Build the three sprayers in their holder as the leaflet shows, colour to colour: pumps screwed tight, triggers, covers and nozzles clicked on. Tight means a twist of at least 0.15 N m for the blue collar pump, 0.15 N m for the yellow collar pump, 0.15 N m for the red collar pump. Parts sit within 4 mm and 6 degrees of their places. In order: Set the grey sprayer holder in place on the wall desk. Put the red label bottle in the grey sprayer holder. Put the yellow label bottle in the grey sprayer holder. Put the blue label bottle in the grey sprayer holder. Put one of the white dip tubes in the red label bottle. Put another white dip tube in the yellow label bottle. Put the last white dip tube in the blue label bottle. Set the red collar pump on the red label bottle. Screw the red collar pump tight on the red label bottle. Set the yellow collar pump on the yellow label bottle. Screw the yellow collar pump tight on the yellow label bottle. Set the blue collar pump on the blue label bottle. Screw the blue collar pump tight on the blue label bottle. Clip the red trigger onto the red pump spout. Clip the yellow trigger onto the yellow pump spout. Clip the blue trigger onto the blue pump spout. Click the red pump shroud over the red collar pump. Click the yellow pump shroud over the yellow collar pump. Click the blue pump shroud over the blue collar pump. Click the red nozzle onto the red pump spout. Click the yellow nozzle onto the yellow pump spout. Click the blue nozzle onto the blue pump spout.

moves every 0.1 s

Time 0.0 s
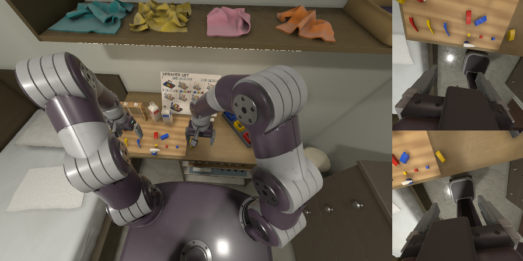C556 R503654333500600500599500489094e528547292 L419659343500600500599500490094e438548302

R501499499 L501499499
B503497501
B509488502
B517476504
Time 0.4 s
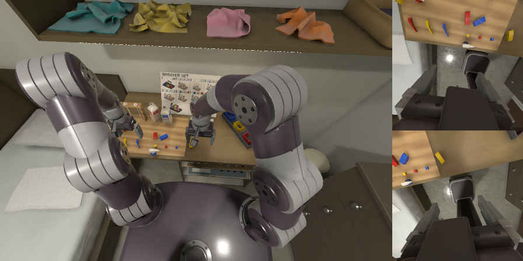C556 R505654333501600501599499489094e529547292 L420659343500600501599500490094e439548303

B525466506
B532459508
B535455508
B535454508
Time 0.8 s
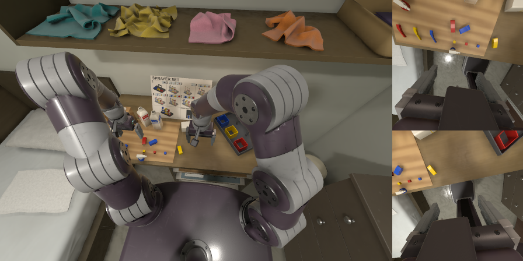C556 R504654333500600500599500489094e527547292 L419659343500600500599500490094e438547302

B533457508
L498499497 B528462507
B522471505
B514482503
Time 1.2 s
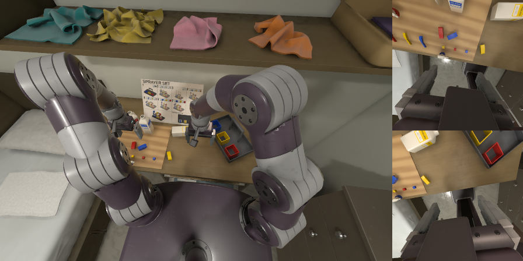C556 R503654332500600500599500489094e525547290 L418658342499600500599501490094e435547301

B505493502
hold
R496499497
hold
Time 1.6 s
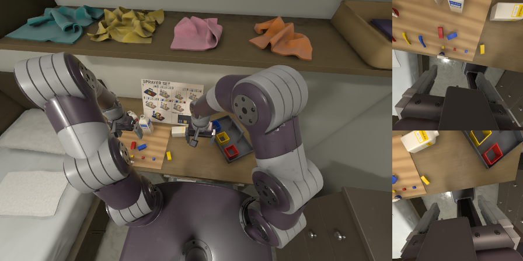C556 R504654332500600500599500489094e529547292 L419659343500600500599500490094e439547303

hold
hold
hold
hold
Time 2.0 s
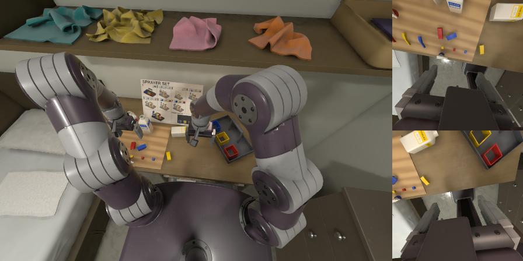C556 R503654332500600500599500489094e527547292 L418659343500600500599500490094e438548302

R502500500500500500460
R512504508500497500460
R523508518500494500464
R534511528500492500500
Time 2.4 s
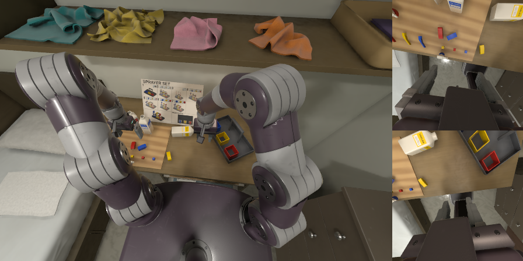C556 R510657339500600500600500495040e530548296 L419659343500600500599500490094e438548303

R541513534500490500500
R544513536501489500500
R544512536501489500500
R544512536501489500500
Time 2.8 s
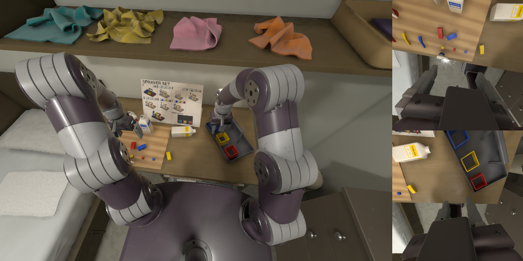C556 R529663355499600499599501512040e538555307 L418659343500600500599500490094e438548302

R544513536501489499500
R545514536501489499500
R544514537502489499500
R543516537502489499500 L501499499
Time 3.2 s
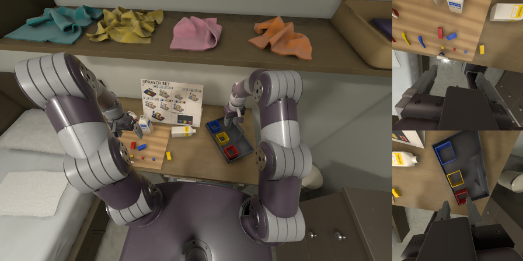C556 R547669372500600499596501528040e547565318 L418659343500600500599500490094e438547302

R542518534501489500500
R536520529501490500500
R528522523501492499500
R517519514502495499500
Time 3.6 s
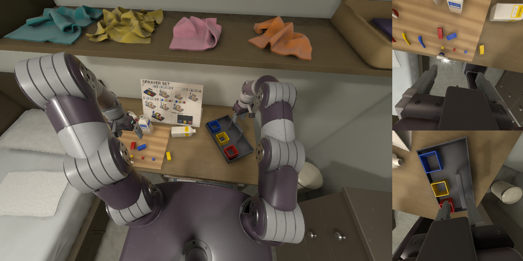C556 R560677383499600499592501540040e556580327 L418659342500600500599500490094e438547302

R507515505502497499500
R502509501501498499500
R501504499
hold
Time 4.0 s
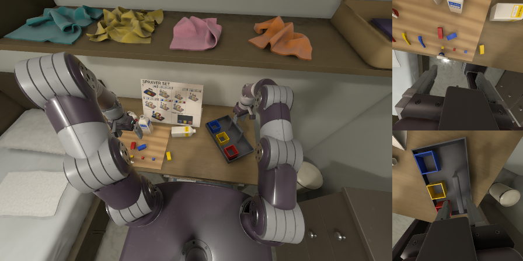C556 R562682384500600500590500543040e557585329 L418659342500600500599500490094e438547302

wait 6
R501499498
hold
hold
R500498499
hold
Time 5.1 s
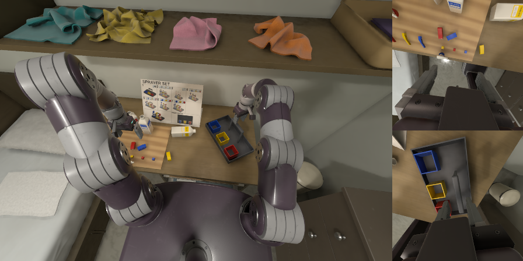C556 R563682384500600500590500543040e557584328 L418659342500600500599500490094e438547302

R500500499
R502505499
R503511499
R502518498
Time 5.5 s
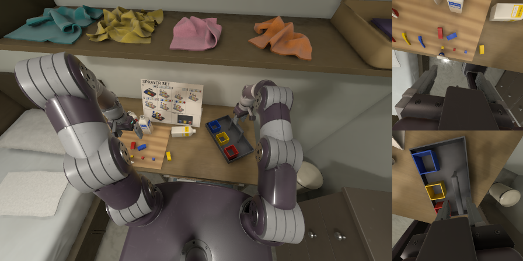C556 R563684384500600500590500543040e557586329 L418659343500600500599500490094e438547302

R502521498
R501518499
R500513499
R500508499
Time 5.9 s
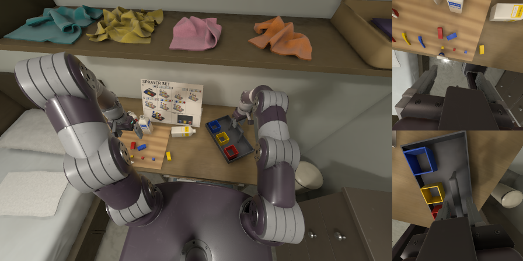C556 R563693384500600500590500543040e558592331 L418659342500600500599500490094e438547302

R501504499
hold
R500500499
hold
hold
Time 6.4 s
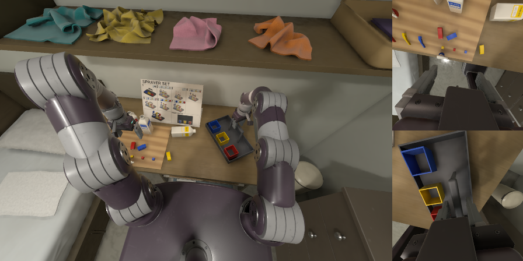C556 R563694384500600500590500543040e558593331 L418659342500600500599500490094e438547302

R500499499500501501460
hold
hold
hold
R501498499
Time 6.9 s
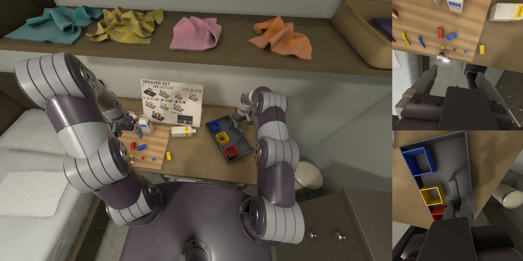C556 R563694384499600500591501542018e558593331 L418659342500600500599500490094e438547302

R501491499
R500484498500499500500
R497482496500494500500
R495484493500488501500
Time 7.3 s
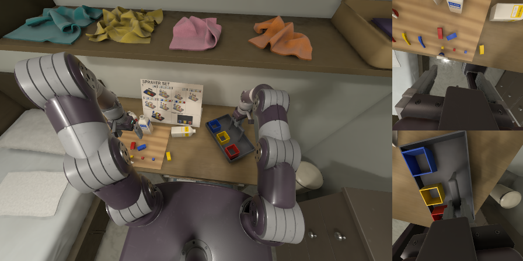C556 R563690383501600500589499546018e557589329 L418659342500600500599500490094e438547301

R492494488500481501500
R490505486500477501500
R493510490498484501500
R497509495498494502500
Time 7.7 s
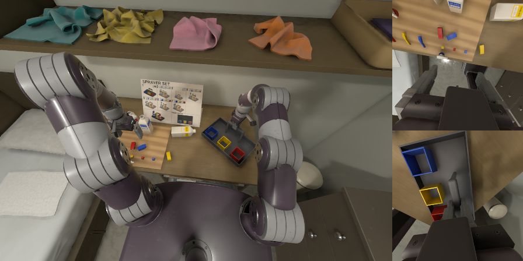C556 R560692379501600500571499570018e555587329 L418659342500600500599500490094e438547302

R500506499
R501502498
hold
hold
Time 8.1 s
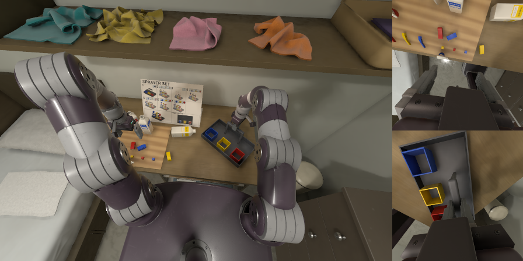C556 R560694379499600500571500571018e556589329 L418659342500600500599500490094e438547302

hold
hold
hold
R500497499
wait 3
R500499499500500500522
hold
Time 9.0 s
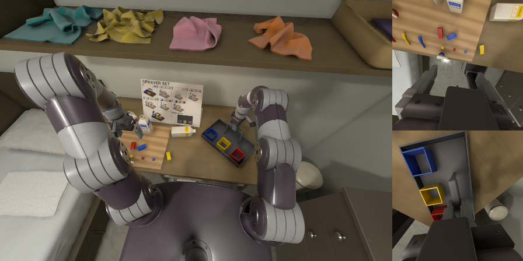C556 R559694379500600500571500571023e556589330 L418659342500600500599500490094e438547302

hold
hold
R501495499 L502500501500501500486
R501484499500499500500 L504501504500502500500
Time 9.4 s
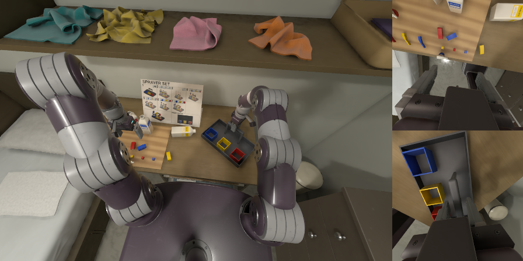C556 R560694380500600500571500571040e556588330 L419659343500600500599500490094e438548302

R502475496500500500500 L506503508500504500500
R504472491500505500500 L508504512500506500500
R509473484500510500500 L510505515501506500500
R518474471500514500500 L511506515501506500500
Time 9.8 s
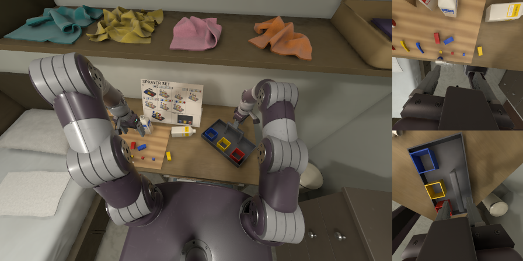C556 R562682376500600501575499566040e557578325 L422661348500600500598500482080e439550306

R526475459499517500500 L511506515500507500500
R530477452499519500500 L511505515500507500500
R531481449499520500500 L511506514501507500500
R532483447499520500500 L510506514501506500500
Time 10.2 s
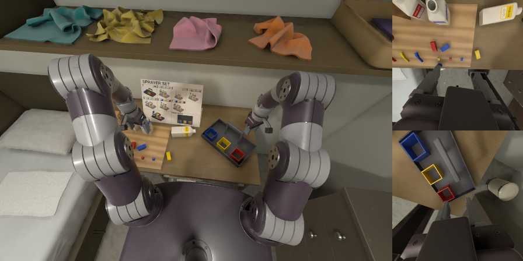C556 R574673357500600502591499542040e563562313 L426664356500600500596500471080e441554312

R532484447498520500500 L510506516501506500500
R532485447498520500500 L510506515500507500500
R533485447499520500500 L510506515500507500500
R533484447499520500500 L510506515501507500500
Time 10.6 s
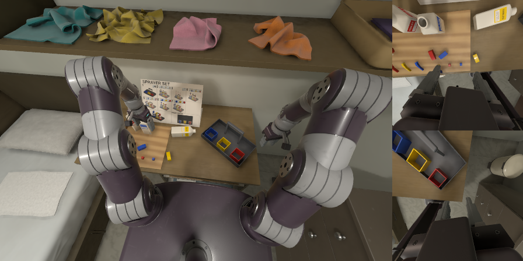C556 R588666334500600502599500513040e571552298 L431667363500600499592500462080e442558318

R529485451499518500500 L509505514501506500500
R523487460498515500500 L507504511501505500500
R516490472498511500500 L505503507
R508495486 L502501503
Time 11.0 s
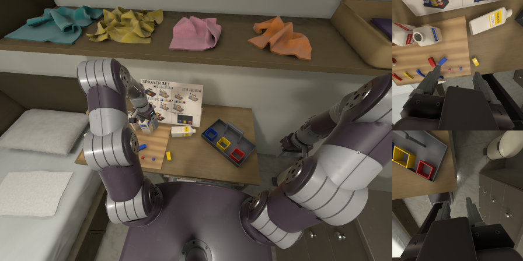C556 R598660318499600501600501491040e574546286 L434670368499600500589500455080e444561322

hold
hold
L500499499500501500500
L500499499
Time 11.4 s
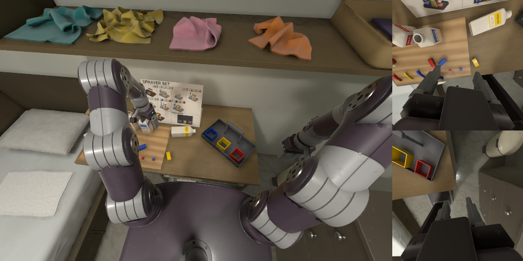C556 R599660317499600500599501490040e575546286 L434670369500600500589500455080e444561322

hold
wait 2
L499499498
L499498498
hold
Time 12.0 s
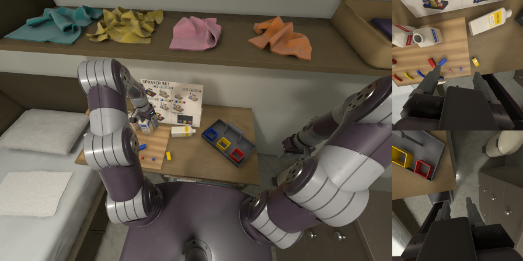C556 R599660317499600500599501490040e575546286 L434670368499600500589501454080e444561322

hold
hold
B500502500
B500510500
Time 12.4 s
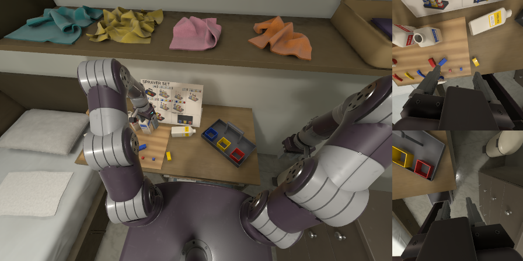C556 R599661317499600500599501490040e574546286 L434669368499600500589501454080e444561322

B500522500
B500535500
B501546500
B501554500
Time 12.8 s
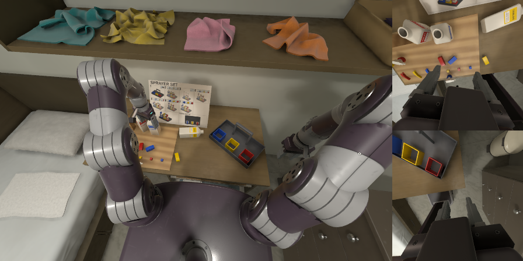C556 R598660317499600500599501490040e576546286 L433669369499600500589501455080e446561322

B500560499
B500562499
R501499498 B501560500
B501556500
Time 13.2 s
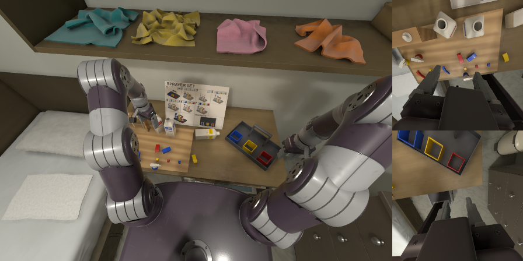C556 R599660317500600500599500490040e579546286 L434669368500600500589500454080e448561321

B500549500
B500540500
B501528500
B500515500
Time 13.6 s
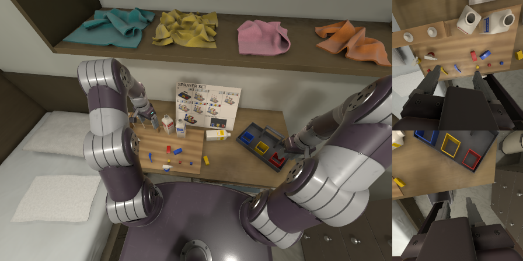C556 R600660317500600500599500490040e578546286 L435670368500600500589500454080e447561321

hold
hold
hold
hold
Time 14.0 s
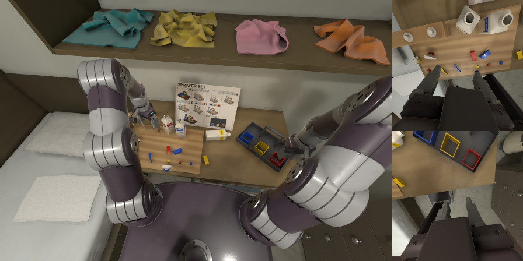C556 R599661317499600500599501490040e574546286 L434669368499600500589501454080e443561322

hold
hold
hold
hold
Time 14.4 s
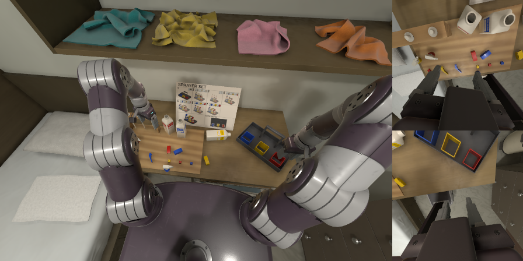C556 R599660317500600500599501490040e575546286 L434669368500600500589500454080e444561322

L505502496500502500500
L510505496500504500500
L517506504500506500500
L522506516500509500500
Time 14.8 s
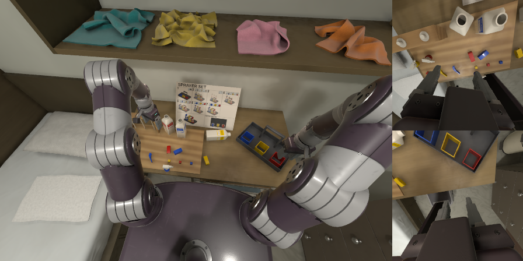C556 R599660317499600500599501490040e575546286 L440672370499600500585500448080e447562323

L525508531500512500500
L525510542500515499500
L520514546501515499500
L514517542501514499500
